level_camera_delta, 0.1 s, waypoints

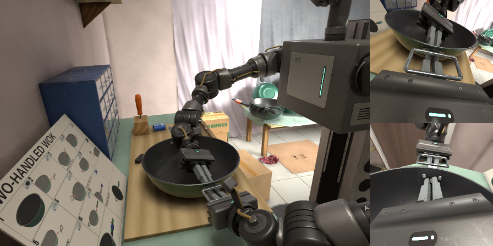R 47 399 540, 34 32 -89, -83 -34 -44, 7. L 60 410 506, -34 24 91, 94 0 35, 7. Base. Camera 475, -2 36 93, 100 5 0

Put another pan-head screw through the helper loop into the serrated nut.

R499500500527525429493 L500501500500500500493 B500500500
